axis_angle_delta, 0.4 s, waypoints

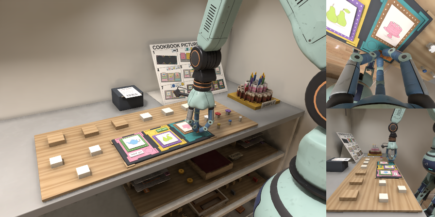R 354 -102 53, -1 0 -100, -25 -97 0, 9, tips 0 -10 145, 13 5 147, -12 5 147. Base. Camera -33 477 460, 63 -64 -44, -71 -71 2

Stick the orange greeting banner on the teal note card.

position: 0.0 -0.1 -1.7; rotation: -0.01 -0.03 1.00 0.5; gripper: 0.0; thumb: 0.0 0.1 0.0; index: -0.6 -0.1 -0.3; middle: 0.6 -0.1 -0.3
